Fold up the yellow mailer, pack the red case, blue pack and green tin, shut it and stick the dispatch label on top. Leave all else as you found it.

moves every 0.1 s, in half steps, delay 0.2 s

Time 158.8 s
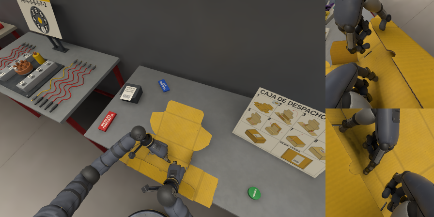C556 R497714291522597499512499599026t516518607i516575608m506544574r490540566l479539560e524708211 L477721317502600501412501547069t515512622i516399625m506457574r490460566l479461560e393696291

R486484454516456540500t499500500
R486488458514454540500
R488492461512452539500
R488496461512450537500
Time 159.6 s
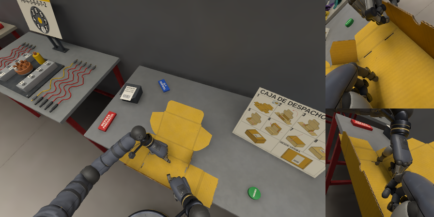C556 R491711277476596513464479591026t516518607i516575608m506544574r490540566l479539560e540705182 L477721317501600501412501547069t516511623i516399625m506457574r490460566l479461560e393696291

R500500502 Li501509502
Lt504497501
Lt505497501
Lt505497501
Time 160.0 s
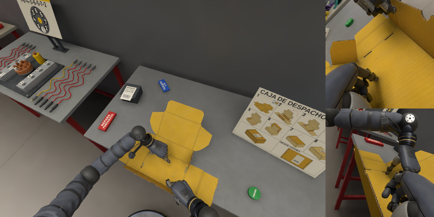C556 R490710272462592512453469583026t516518606i516575608m506544574r490540566l479539560e543703177 L477721317501600501412501547068t516511622i516399625m506457574r490460566l479461560e393696291

Li502508502
hold
hold
Li502508502
Lt504497500
Li502507501
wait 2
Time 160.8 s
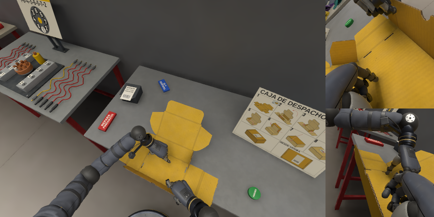C556 R490711272462592512453469583026t516518606i516575608m506544574r490540566l479539560e542703177 L477721317502600500412501547069t516512622i515399625m506457574r490460566l479461560e393696291

Lt503497501i502508502
Li502510503
hold
hold
hold
